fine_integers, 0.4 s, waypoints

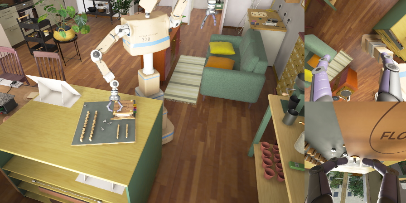R 407 -525 75, 50 -26 -83, 46 89 0, 32, tips 0 -25 130, 0 24 131. L 339 424 615, 0 0 -100, 0 -100 0, 126, tips 0 75 146, 0 -74 147. Base. Camera 1720 -840 1241, -69 35 -63, 46 89 -1
40722,-52482,7546,6021,24810,-1900,3217,0,-2513,13011,0,2363,13109,33901,42363,61500,31414,5,-33,12610,0,7454,14602,0,-7408,14654,0,0,0

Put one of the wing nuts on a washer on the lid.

40739,-52569,8766,6045,24886,-1821,3446,0,-2591,13022,0,2531,13106,33884,42387,61496,31407,3,-16,12610,0,7454,14602,0,-7408,14653,-34,-42,6
